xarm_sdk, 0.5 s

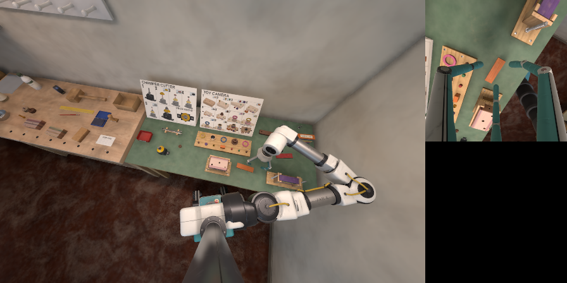R 271 -322 992, 0 0 -100, -90 44 0, 70, tips 0 -42 200, 36 21 200, -36 20 199. Base. Head -8 66. Camera 63 -19 1862, 41 -5 -91, -13 -99 -1
arm.set_servo_cartesian([270.5, -322.2, 991.8, -179.8, -0.2, -116.2])
arm.set_gripper_position(341)
arm.move_thumb(0.0, -41.6, 199.7)
arm.move_index(36.0, 20.9, 199.9)
arm.move_middle(-35.8, 20.5, 199.2)
base.move(0.0, 0.0, 0.0)
head.move(-7.7, 65.6)

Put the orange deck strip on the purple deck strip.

arm.set_servo_cartesian([270.2, -271.1, 894.1, -179.9, 0.3, -116.6])
arm.set_gripper_position(342)
arm.move_thumb(0.0, -41.2, 199.7)
arm.move_index(36.0, 20.8, 200.0)
arm.move_middle(-35.5, 20.3, 199.2)
base.move(0.2, -0.1, 0.0)
